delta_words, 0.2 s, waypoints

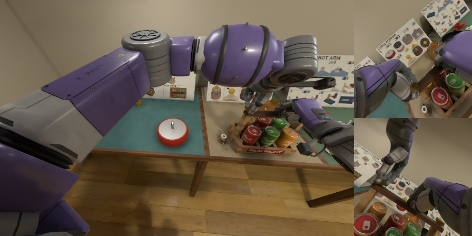R 381 289 327, 6 72 69, 5 -69 72, 0, tips 16 52 121, 25 55 126, 6 55 126, -10 42 59. L 274 279 341, 0 100 -1, -29 -1 -96, 17, tips 15 -31 124, 23 -63 125, 6 -63 125, -10 -42 57. Base. Head 29 44. Camera 478, 0 69 72, 100 0 0

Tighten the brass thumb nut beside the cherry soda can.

R down 13 away 2 tipnear 1t500497501i499495499m500494498r500500500 L right 2 cw 26 close 14t502487496i499507498m501505498r500499499 B500500500 E499500
